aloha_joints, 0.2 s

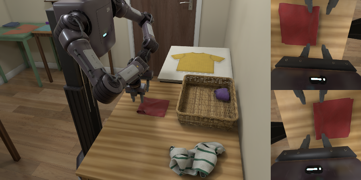R joints 49 30 -91 112 -67 -39 71, 270 -8 76, 0 20 -98, 100 0 0, 41. L joints 41 51 -83 121 -62 -36 54, 271 109 76, 0 -20 -98, -100 0 0, 41. Torso joints 816. Base. Camera 621 -984 820, -29 79 -54, 95 30 -8
[0.712, 0.897, -1.452, 2.112, -1.085, -0.624, 0.940, 0.37, 0.852, 0.521, -1.597, 1.963, -1.177, -0.676, 1.237, 0.37, 0.816, 0.000, 0.000, 0.000]

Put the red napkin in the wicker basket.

[0.691, 0.885, -1.471, 2.092, -1.028, -0.676, 0.895, 0.37, 0.835, 0.526, -1.616, 1.947, -1.126, -0.717, 1.199, 0.37, 0.816, 0.000, 0.000, 0.000]
